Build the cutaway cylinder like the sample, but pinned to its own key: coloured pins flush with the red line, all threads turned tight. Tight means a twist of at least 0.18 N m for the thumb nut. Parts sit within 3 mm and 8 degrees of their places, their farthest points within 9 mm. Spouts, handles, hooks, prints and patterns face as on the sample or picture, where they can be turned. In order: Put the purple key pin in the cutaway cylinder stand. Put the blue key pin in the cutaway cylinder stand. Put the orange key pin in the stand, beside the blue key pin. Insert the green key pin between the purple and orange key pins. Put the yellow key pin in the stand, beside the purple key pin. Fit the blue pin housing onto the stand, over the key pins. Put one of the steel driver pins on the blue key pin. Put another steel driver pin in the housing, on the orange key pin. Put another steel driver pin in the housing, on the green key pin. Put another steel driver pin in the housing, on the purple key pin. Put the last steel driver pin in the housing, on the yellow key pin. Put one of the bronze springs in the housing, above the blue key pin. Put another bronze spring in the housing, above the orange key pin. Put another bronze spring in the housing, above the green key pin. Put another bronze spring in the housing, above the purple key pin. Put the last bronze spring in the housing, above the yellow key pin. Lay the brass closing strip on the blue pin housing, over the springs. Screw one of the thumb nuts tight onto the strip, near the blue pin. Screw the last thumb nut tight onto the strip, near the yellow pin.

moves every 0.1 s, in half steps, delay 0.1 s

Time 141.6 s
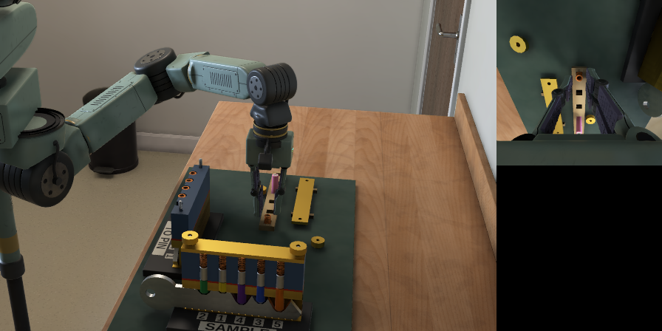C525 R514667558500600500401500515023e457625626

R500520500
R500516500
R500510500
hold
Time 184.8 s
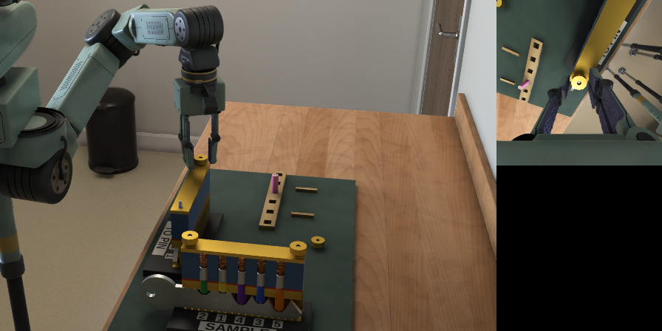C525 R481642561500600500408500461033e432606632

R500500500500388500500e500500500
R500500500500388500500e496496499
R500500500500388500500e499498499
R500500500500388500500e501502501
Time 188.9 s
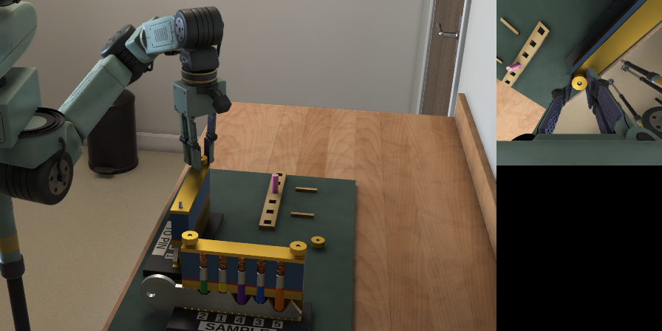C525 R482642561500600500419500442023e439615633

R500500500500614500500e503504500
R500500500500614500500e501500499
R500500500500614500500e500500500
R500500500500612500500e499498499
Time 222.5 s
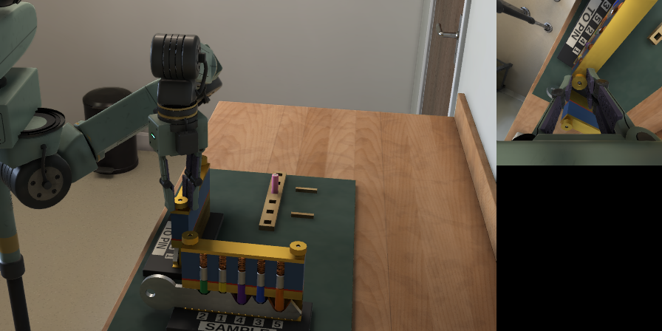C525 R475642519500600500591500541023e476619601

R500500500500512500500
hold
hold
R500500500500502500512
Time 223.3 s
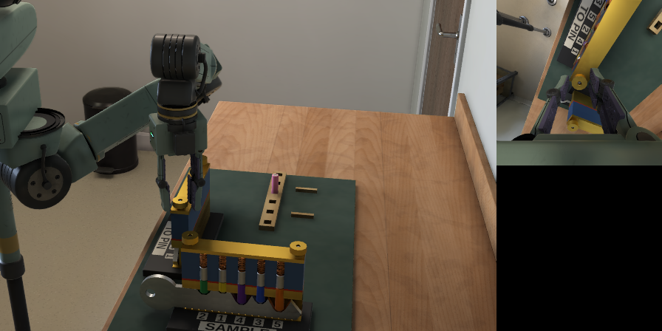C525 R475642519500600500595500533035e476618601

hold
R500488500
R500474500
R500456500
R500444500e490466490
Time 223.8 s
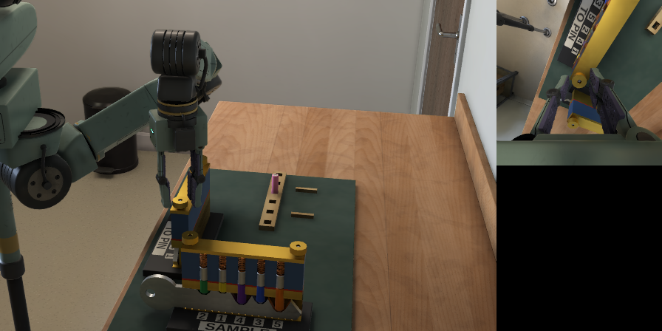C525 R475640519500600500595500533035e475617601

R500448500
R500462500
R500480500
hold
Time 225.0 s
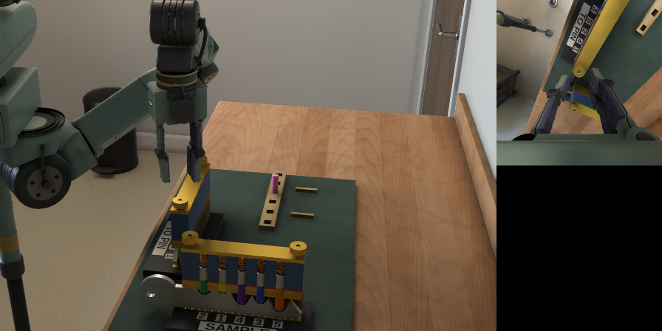C525 R475629519500600500595500533035e474611598

done
